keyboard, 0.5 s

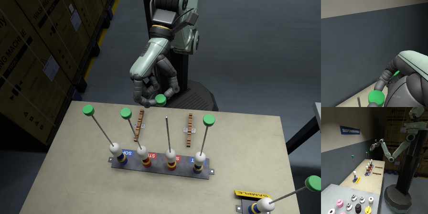R -33 444 313, 28 81 -52, -88 0 -47, 12, tips 23 35 128, 23 77 131, 8 54 76, -13 51 67. Base. Camera 888, -7 83 56, 100 8 0

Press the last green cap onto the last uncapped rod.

> a6 r9 s4 x12
